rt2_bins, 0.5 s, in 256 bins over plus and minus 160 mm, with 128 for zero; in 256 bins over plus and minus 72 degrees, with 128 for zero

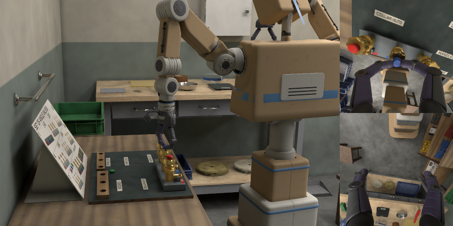R 393 -114 452, 0 0 -100, 0 100 0, 126, tips 0 -74 146, 0 74 147. L -70 533 125, 0 0 -100, 98 22 0, 13, tips 0 16 130, 0 -14 130. Base. Camera -1484 967 609, 93 -29 -23, -30 -95 1

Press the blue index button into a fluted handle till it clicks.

0 128 128 128 128 128 128 0 128 128 128 128 128 128 129 128 122 128 128 128 255 128 128 128 128 128 128 128 128 128
